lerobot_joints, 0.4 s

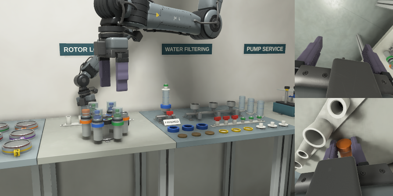R joints 11 20 16 29 -31 -53 -36, 304 -456 23, -15 11 -98, 60 -78 -18, 33. L joints 13 2 4 87 6 -100 -10, 505 294 301, 0 0 -100, 0 -100 0, 94. Torso joints 757. Base. Camera 813 961 394, -52 -83 -18, -85 53 0
{"right_j1.pos": 11.4, "right_j2.pos": 19.9, "right_j3.pos": 15.7, "right_j4.pos": 28.8, "right_j5.pos": -30.9, "right_j6.pos": -52.6, "right_j7.pos": -36.0, "right_grip.pos": 36, "left_j1.pos": 12.9, "left_j2.pos": 2.0, "left_j3.pos": 3.8, "left_j4.pos": 87.2, "left_j5.pos": 6.3, "left_j6.pos": -100.2, "left_j7.pos": -10.3, "left_grip.pos": 100, "t1.pos": 756.7, "forward.pos": 0.0, "left.pos": 0.0, "turn_left.pos": 0.0}

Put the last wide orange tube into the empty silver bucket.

{"right_j1.pos": 1.7, "right_j2.pos": 19.1, "right_j3.pos": 18.3, "right_j4.pos": 47.6, "right_j5.pos": -38.7, "right_j6.pos": -56.2, "right_j7.pos": -26.0, "right_grip.pos": 25, "left_j1.pos": 12.9, "left_j2.pos": 2.0, "left_j3.pos": 3.8, "left_j4.pos": 87.2, "left_j5.pos": 6.3, "left_j6.pos": -100.2, "left_j7.pos": -10.3, "left_grip.pos": 100, "t1.pos": 756.8, "forward.pos": 0.0, "left.pos": 0.1, "turn_left.pos": 0.0}
